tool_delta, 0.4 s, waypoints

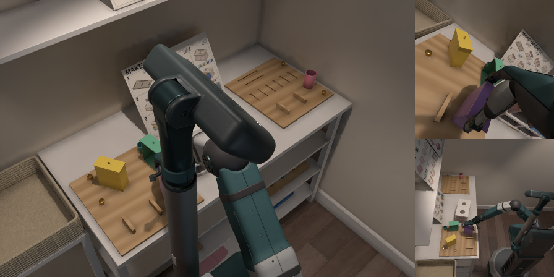R -145 1078 841, -3 100 -3, -42 2 91, 96, tips 16 -13 122, 22 106 124, 4 107 125. Base. Camera 1980, 0 73 69, 100 0 0

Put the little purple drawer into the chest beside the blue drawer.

R501499456503504506487t500523504i499488503m500488501 B500500500
